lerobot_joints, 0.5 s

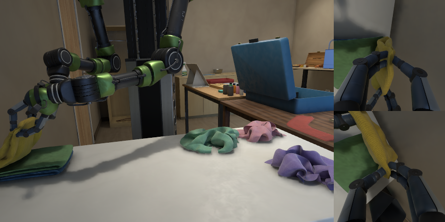R joints 7 -25 125 10 -79 73, 401 -305 964, 42 -52 -74, -9 -84 54, 3, tips 0 -14 144, 12 5 147, -12 6 148. L joints -38 13 72 89 -29 91, 519 -255 963, 25 -66 -71, 32 -64 70, 3, tips 0 12 145, 12 -9 146, -12 -9 145. Torso joints 757. Base. Camera 1033 303 1149, -95 -19 -24, -18 98 -4
{"right_j1.pos": 6.5, "right_j2.pos": -24.6, "right_j3.pos": 125.2, "right_j4.pos": 10.4, "right_j5.pos": -79.3, "right_j6.pos": 72.6, "right_grip.pos": 2, "right_thumb_x.pos": 0.0, "right_thumb_y.pos": -14.4, "right_thumb_z.pos": 144.1, "right_index_x.pos": 11.5, "right_index_y.pos": 5.5, "right_index_z.pos": 147.1, "right_middle_x.pos": -11.5, "right_middle_y.pos": 5.8, "right_middle_z.pos": 148.1, "left_j1.pos": -38.1, "left_j2.pos": 12.9, "left_j3.pos": 71.7, "left_j4.pos": 89.2, "left_j5.pos": -28.6, "left_j6.pos": 91.1, "left_grip.pos": 3, "left_thumb_x.pos": 0.0, "left_thumb_y.pos": 11.6, "left_thumb_z.pos": 144.9, "left_index_x.pos": 11.5, "left_index_y.pos": -9.2, "left_index_z.pos": 145.7, "left_middle_x.pos": -11.5, "left_middle_y.pos": -8.9, "left_middle_z.pos": 145.2, "t1.pos": 757.2, "forward.pos": 0.0, "left.pos": 0.0, "turn_left.pos": 0.0}

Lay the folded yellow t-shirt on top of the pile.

{"right_j1.pos": -2.3, "right_j2.pos": -25.7, "right_j3.pos": 120.7, "right_j4.pos": 6.6, "right_j5.pos": -75.2, "right_j6.pos": 79.8, "right_grip.pos": 0, "right_thumb_x.pos": 0.0, "right_thumb_y.pos": 8.8, "right_thumb_z.pos": 132.7, "right_index_x.pos": 11.5, "right_index_y.pos": -13.8, "right_index_z.pos": 136.8, "right_middle_x.pos": -11.5, "right_middle_y.pos": -16.5, "right_middle_z.pos": 136.1, "left_j1.pos": -35.3, "left_j2.pos": 10.1, "left_j3.pos": 70.3, "left_j4.pos": 93.8, "left_j5.pos": -32.3, "left_j6.pos": 86.3, "left_grip.pos": 0, "left_thumb_x.pos": 0.0, "left_thumb_y.pos": -11.9, "left_thumb_z.pos": 132.6, "left_index_x.pos": 11.5, "left_index_y.pos": 8.8, "left_index_z.pos": 137.3, "left_middle_x.pos": -11.5, "left_middle_y.pos": 7.5, "left_middle_z.pos": 137.6, "t1.pos": 757.2, "forward.pos": -0.1, "left.pos": 0.1, "turn_left.pos": 0.0}
